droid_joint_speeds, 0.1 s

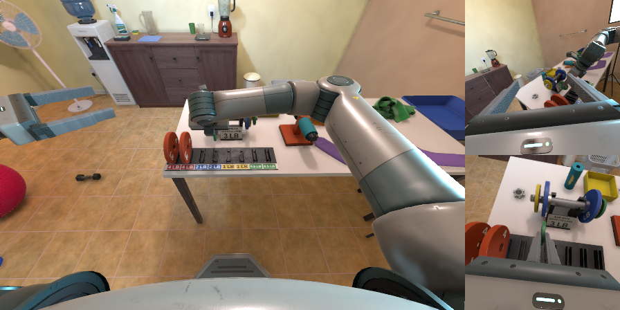R joints 88 8 -92 107 -127 94 98, 630 72 133, 57 0 -82, 0 -100 0, 9. L joints -1 58 35 131 -79 56 -17, 510 357 348, 72 -67 -16, -69 -72 -6, 128. Torso joints 662. Base. Camera 131 2 576, 64 -1 -77, -1 -100 0

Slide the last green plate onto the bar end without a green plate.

[-0.08, -0.36, -0.01, -0.75, -0.12, -0.27, -0.31, 1.00, -0.04, -0.06, 0.00, 0.01, -0.03, 0.01, -0.05, 0.00, 0.028, 0.000, 0.000, 0.00]
